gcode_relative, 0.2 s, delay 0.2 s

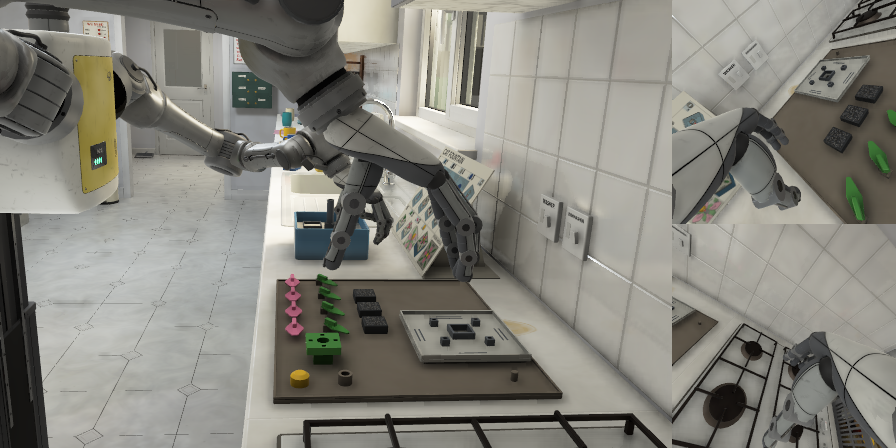R 547 -526 302, 0 0 -100, 98 -18 0, 104, tips 9 -10 133, 25 112 135, 6 113 135, -11 113 131. L 614 194 121, -1 0 -100, -92 38 0, 65, tips 12 -10 133, 26 -91 135, 7 -92 135, -11 -43 71. Base. Camera 434 -1070 479, 10 96 -25, 100 -9 3

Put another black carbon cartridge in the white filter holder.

T1 G91 G1 X0.0 Y-0.3 Z-0.1
T2 G91 G1 X-0.2 Y-34.2 Z-26.8 A0.2 B0.4 C8.1 S65.3
